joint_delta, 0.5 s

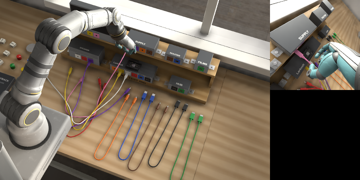R joints 17 36 4 87 -25 51 93, 537 -154 943, 9 31 -95, 1 -95 -31, 12, tips 14 22 91, 14 57 91, 6 36 62. Torso joints 579. Base. Camera -400 -547 2160, 53 19 -83, 39 -92 4

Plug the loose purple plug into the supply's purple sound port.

R508446497563504490492501t500500500i499500500m500500500 B500500500
